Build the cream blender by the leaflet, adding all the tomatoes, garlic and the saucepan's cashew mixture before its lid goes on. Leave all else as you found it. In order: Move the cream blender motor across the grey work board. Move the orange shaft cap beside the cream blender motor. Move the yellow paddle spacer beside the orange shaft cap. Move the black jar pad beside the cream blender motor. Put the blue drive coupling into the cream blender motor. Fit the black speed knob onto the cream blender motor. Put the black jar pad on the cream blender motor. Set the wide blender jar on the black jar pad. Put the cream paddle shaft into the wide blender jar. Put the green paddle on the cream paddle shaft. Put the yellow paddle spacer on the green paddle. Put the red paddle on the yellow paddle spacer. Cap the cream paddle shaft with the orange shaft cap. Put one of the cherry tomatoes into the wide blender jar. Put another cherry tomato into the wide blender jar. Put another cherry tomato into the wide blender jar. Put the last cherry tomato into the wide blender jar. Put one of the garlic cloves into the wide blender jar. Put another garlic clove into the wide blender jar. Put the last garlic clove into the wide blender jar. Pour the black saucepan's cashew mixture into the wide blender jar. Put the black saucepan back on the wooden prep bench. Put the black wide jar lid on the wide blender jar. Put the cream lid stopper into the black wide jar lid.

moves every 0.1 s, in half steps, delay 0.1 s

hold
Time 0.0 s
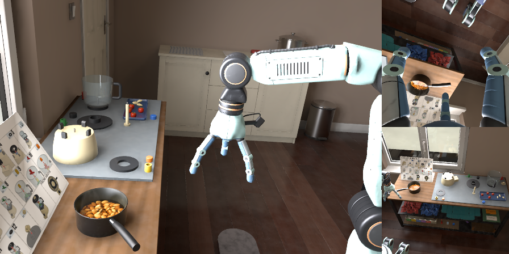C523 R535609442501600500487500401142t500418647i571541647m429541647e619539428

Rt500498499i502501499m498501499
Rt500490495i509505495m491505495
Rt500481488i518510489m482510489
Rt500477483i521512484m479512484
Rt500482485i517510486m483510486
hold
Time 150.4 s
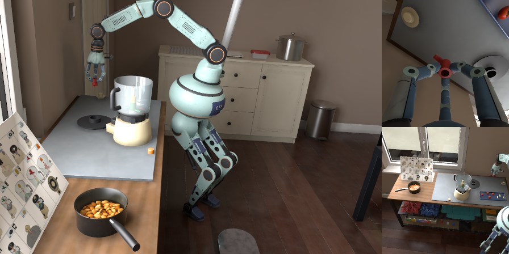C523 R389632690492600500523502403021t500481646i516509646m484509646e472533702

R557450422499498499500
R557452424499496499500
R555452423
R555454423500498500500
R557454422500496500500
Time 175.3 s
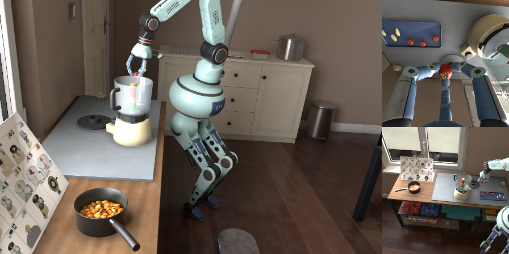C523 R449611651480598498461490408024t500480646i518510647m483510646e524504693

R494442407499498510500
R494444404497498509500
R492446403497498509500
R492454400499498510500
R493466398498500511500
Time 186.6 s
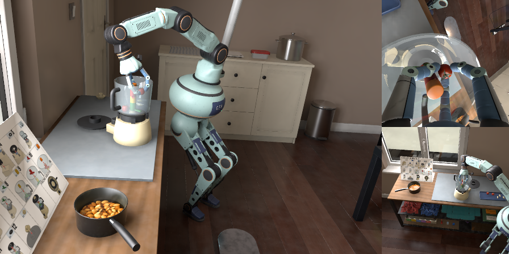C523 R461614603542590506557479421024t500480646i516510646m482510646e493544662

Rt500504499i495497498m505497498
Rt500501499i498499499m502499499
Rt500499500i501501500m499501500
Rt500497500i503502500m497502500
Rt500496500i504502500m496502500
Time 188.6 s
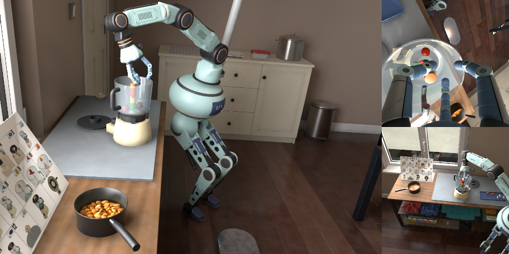C523 R461602604541591506557479420040t500472646i524514646m476514646e494541663

R495440558499500513500
R486470580499500513500
R478500594499500513500
R477524598500500511500
R477540596500500511500
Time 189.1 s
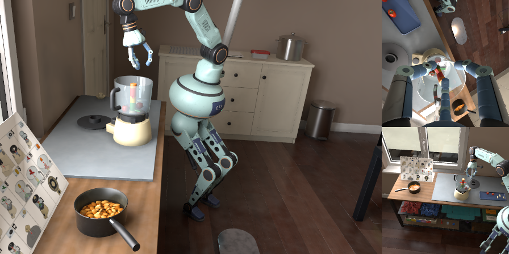C523 R457591623530595504559485421041t500472646i525514646m475514646e503522675

R475548594499500510500
R474552593500500508500
R475554591500500508500
R475554589500500511500
R476556590500500511500
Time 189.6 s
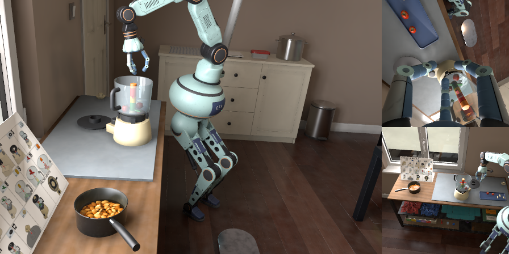C523 R451603646523597503560488421041t500472646i525514646m475514646e506513687

R476554590500500508500
R475556589500500508500
R476560587502500510500
R478564586500500511500
R477568580499500510500
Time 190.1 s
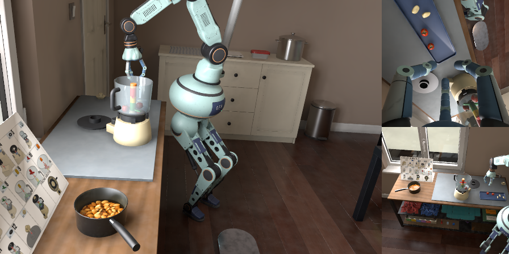C523 R443621673514599502561493421041t500472646i525514646m475514646e503511695

R480572574499500510500
R483582566500500511500
R485588560500500511500
R489588544500500511500
R493582529500502511500
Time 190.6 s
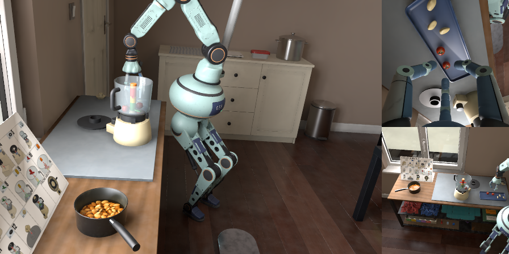C523 R439640690506600500561496421041t500472646i525514646m475514646e493515700

R498564514500502508500
R500544506500500506500
R501520501
hold
R500500500
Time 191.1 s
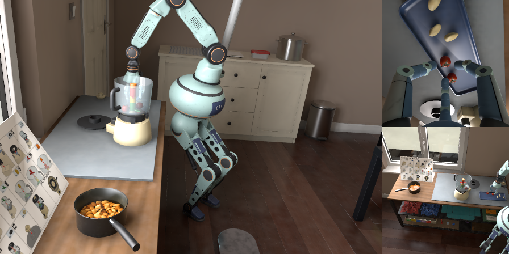C523 R437655694500600500561500421041t500472646i525514646m475514646e486521699

hold
hold
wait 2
R500512500
R499528499
R499538499
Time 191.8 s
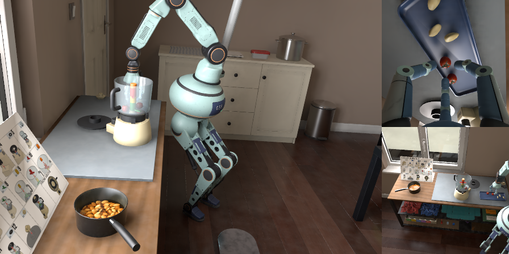C523 R437657694500600500561500421041t500472646i525514646m475514646e485521699

R500542500
R500538500
R500528500
R500514500
hold
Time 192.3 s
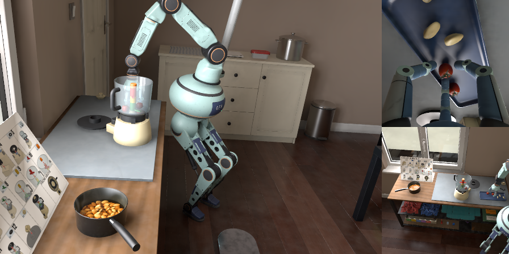C523 R437666694500600500561500421041t500472646i525514646m475514646e479528697

hold
Rt500505500i496497500m504498500
Rt500511500i490494500m510495500
Rm510495500
Rt500502499i496498499m504498499
Rt500504497i493496496m506496496
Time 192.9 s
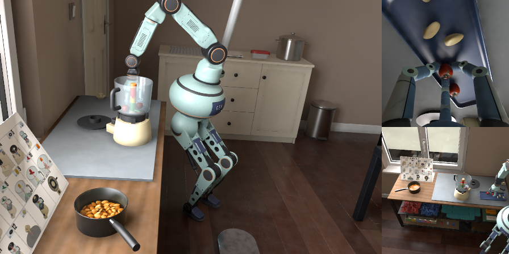C523 R437666694500600500561500421026t500480647i519511647m481511647e479528697

R500502500t500505497m507495496
Rt500506498i493496497
hold
hold
hold
R500482500
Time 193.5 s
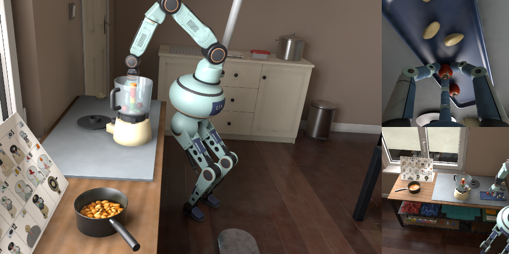C523 R437667694500600500561500421024t500480646i518510646m482510646e479528697

R501462499
R501438493501500496500
R504420484503500491500
R506408470501500490500
R510406457500500489500
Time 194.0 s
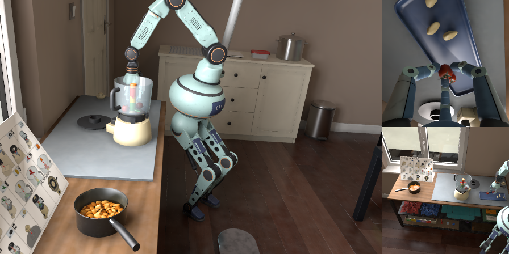C523 R438654692503600501561499421024t500480646i518510646m482510646e486521698

R515412446500500489500
R516418436501500490500
R517422429501498490500
R520426423501498490500
R520434420501500490500
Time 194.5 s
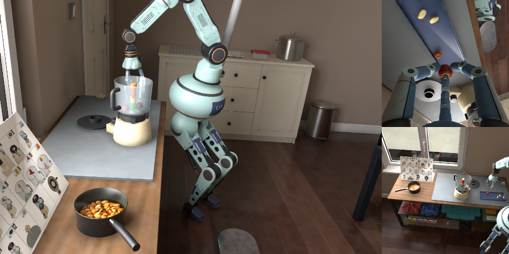C523 R442630677511599502561495421024t500480646i518510646m482510646e499513695

R522438417500500492500
R522440414500500492500
R522442414500500492500
R522442411500500489500
R522442414500500489500
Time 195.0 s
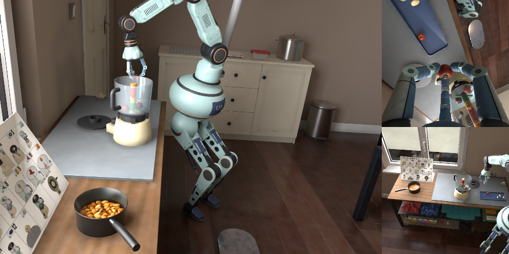C523 R448615657518598503560492421024t500480646i518510646m482510646e505513688

R521444416500500492500
R522442414500500492500i494495497m507497497
R524444413501500490500
R524450413501500490500
R523458407500500489500
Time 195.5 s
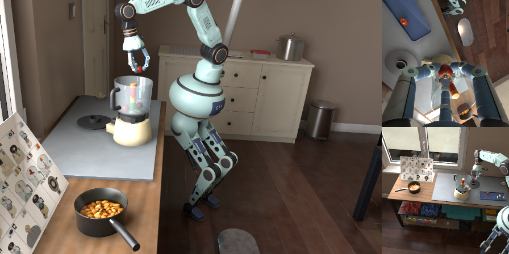C523 R455597631527596505559487421024t500480646i518509646m483510646e505518680

R523470404498500487500
R517498412499500486500
R511528426501500487500
R504558446501500487500
R499576469500500489500
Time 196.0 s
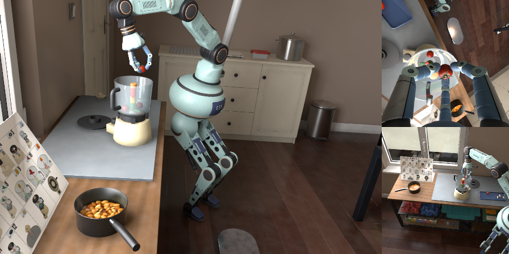C523 R461593608537593506558482421024t500480646i518509646m483510645e498534666

R498582487498500493500
R500574497
R500558500i493497497m506496498
R499540499
R500520500
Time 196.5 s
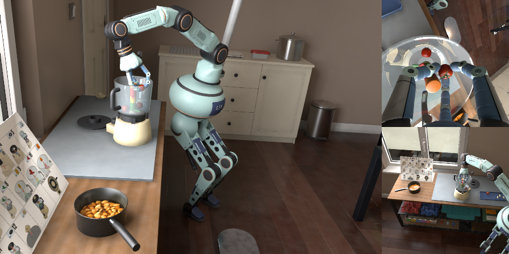C523 R461612603542591506557479421024t500480646i518509646m483510646e494543662

R500506500
hold
hold
Rt500503499i497498499m503498499
Rt500501500i499500500m501500500
Rt500498500i502501500m498501500
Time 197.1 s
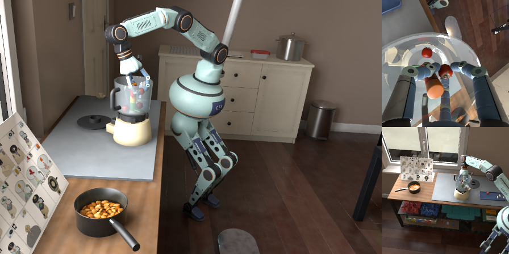C523 R461614603542591506557479421024t500480646i518510646m482510646e494544662

Rt500496500i504502500m496502500
Rt500496500
Rt500497500
Rt500498500i502501500m498501500
Rt500498500i501501500
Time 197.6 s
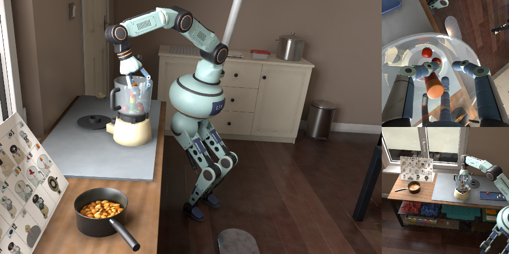C523 R461614603542591506557479421033t500476646i521512646m479512646e494544662

Ri501501500m499501500
hold
hold
R500482500
R500462500t500498500i502501500m498501500
R500436503
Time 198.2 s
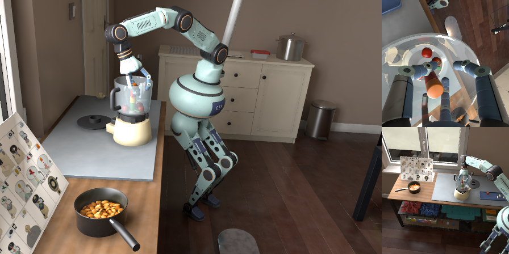C523 R461613603542591506557479421037t500474646i523513646m477513646e494544662

R499420504500500503500
R494424521499500507500
R489442544499502510500
R479466573499502513500
R471488593499502513500
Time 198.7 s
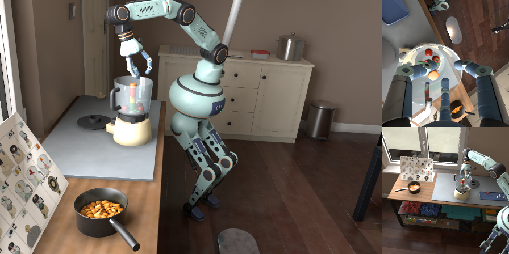C523 R459595608537593505557481420041t500472646i525514646m475514646e497534667

R470506603500502511500
R468516604499502510500
R468524604500500508500
R468528604502500510500
R468534602500502511500
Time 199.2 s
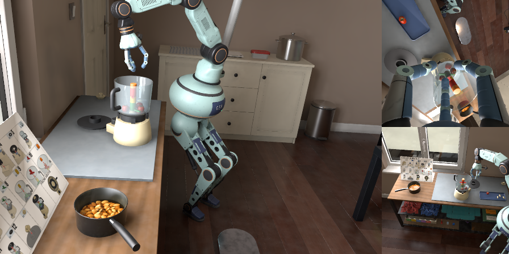C523 R451597635528596503558485420041t500472646i525514646m475514646e502518682

R471538599500502511500
R472546594500500511500
R474554590500500511500
R475566583500502511500
R479576573501502514500
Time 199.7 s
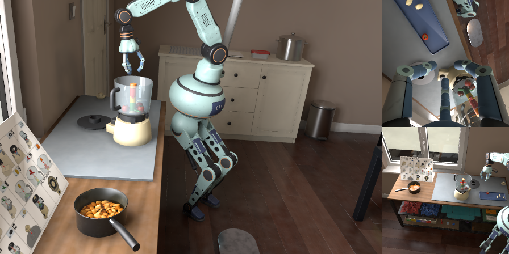C523 R443607659520598502558490419041t500472646i525514646m475514646e503512692

R482588560501502514500
R486596550502502513500
R489602536500502511500
R494604524499502513500
R498600514500502511500
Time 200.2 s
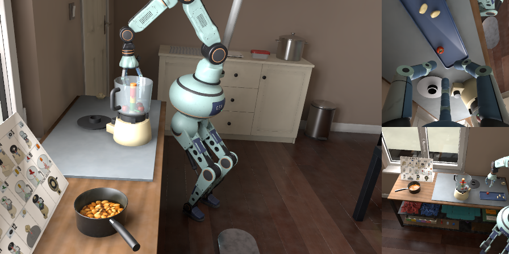C523 R438633677508600501557496418041t500472646i525514646m475514646e496515695

R500592506500502511500
R501570501
R500544500499500504500
R500522500500500503500
hold
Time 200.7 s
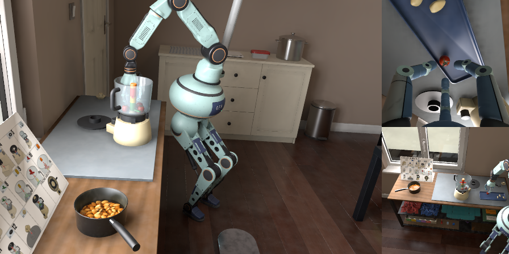C523 R437655678501600500557500418041t500472646i525514646m475514646e488523691

hold
hold
hold
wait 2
R500512500
R500528500499500501500
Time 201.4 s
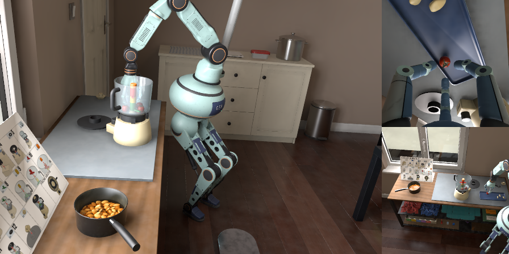C523 R437655678500600500557500418041t500472646i525514646m475514646e487523690

R500538500
R500540500
R500536500
R500528500
R500514500
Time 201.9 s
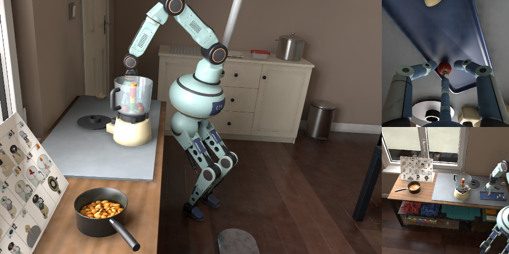C523 R437665678500600500557500418041t500472646i525514646m475514646e483529688

hold
hold
Rt500505500i495498500m505497500
Rt500511500i490495500m510494500
Rt500506500i495497500m505497500
Rt500503499i495497498m505497498
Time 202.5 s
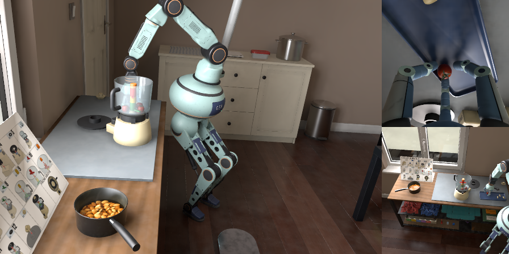C523 R437666678500600500557500418036t500474646i523513646m477513647e482530688

Rt500505497i492495496m509495495
R500502500m508495496
Ri493497497m507496497
Ri494497498
hold
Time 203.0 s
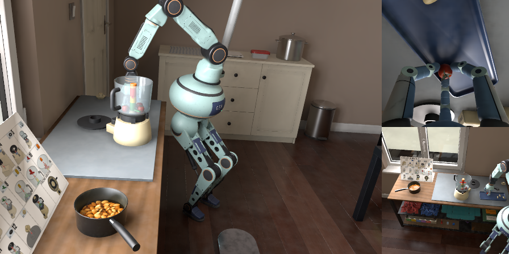C523 R437667678500600500557500418024t500479645i517510645m482510646e482530688

hold
R500482500
R501460499
R501434496500500494500
R503416491500500492500
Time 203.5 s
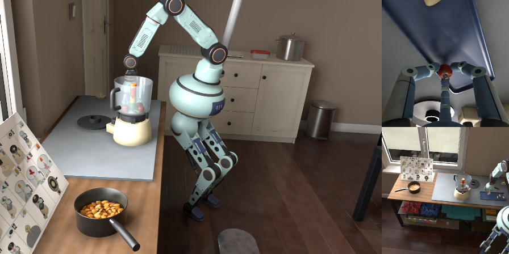C523 R437662678500600500557500418024t500479645i517510646m482510646e484527689

R504402481501498490500
R509398473502498489500
R510400463502498489500
R514406453500498489500
R518410443500498489500
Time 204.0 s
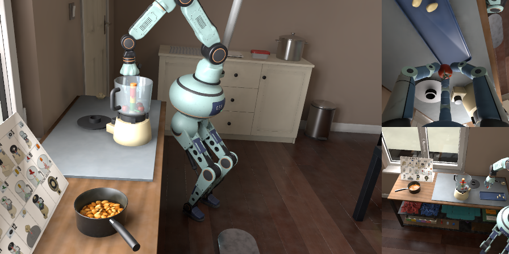C523 R439637673508600501557496418024t500479645i517510646m482510646e495517692

R522414436501498487500
R523422428500498489500
R524430424500498489500
R525434417501500490500
R527438416501500490500m506496498
